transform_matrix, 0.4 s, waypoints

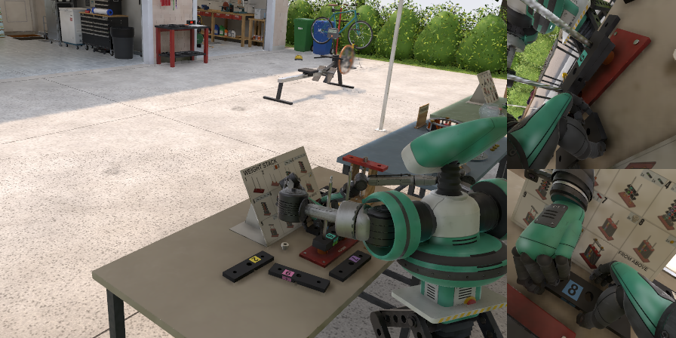R 597 84 22, -12 20 -97, 79 61 3, 69, tips 15 5 125, 21 89 126, 4 89 126, -12 90 121, -27 88 110. L 547 156 15, 17 -26 -95, 84 54 0, 38, tips 15 -9 124, 15 -81 125, 6 -44 74, -10 -40 66, -21 -39 60. Base. Camera -878 991 907, 86 -34 -37, -35 -94 5
right matrix: -0.598 0.792 -0.120 0.597 0.768 0.609 0.196 0.084 0.228 0.026 -0.973 0.022; gripper: 0.069; thumb: 0.015 0.005 0.125; index: 0.021 0.089 0.126; middle: 0.004 0.089 0.126; ring: -0.012 0.090 0.121; little: -0.027 0.088 0.110
left matrix: -0.511 0.844 0.166 0.547 0.802 0.537 -0.263 0.156 -0.311 -0.001 -0.950 0.015; gripper: 0.038; thumb: 0.015 -0.009 0.124; index: 0.015 -0.081 0.125; middle: 0.006 -0.044 0.074; ring: -0.010 -0.040 0.066; little: -0.021 -0.039 0.060
base: 0.000 0.000 0.000

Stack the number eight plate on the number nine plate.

right matrix: -0.598 0.793 -0.119 0.597 0.768 0.609 0.196 0.084 0.228 0.026 -0.973 0.022; middle: 0.004 0.088 0.125; little: -0.028 0.091 0.108
left matrix: -0.510 0.844 0.166 0.546 0.802 0.537 -0.263 0.155 -0.311 -0.001 -0.951 0.016; gripper: 0.019; thumb: 0.017 -0.043 0.118; index: 0.019 -0.045 0.116; middle: 0.006 -0.044 0.071; ring: -0.010 -0.040 0.063; little: -0.020 -0.039 0.057
